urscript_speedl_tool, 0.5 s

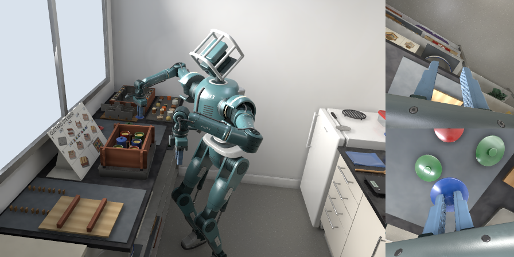R -298 919 2041, -1 100 1, -60 -1 80, 14. L -11 751 1221, 0 100 0, 20 0 -98, 34. Base. Camera 1838, 3 44 90, 100 -6 0

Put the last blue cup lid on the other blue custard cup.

speedl(in_tool([0.133, -0.151, -0.107, 0.00, 0.00, 0.00]), a=5) # right
rq_move(254) # right
speedl(in_tool([0.000, 0.000, 0.000, 0.00, 0.00, 0.00]), a=5) # left
rq_move(175) # left
set_base([0.000, 0.000, 0.000])
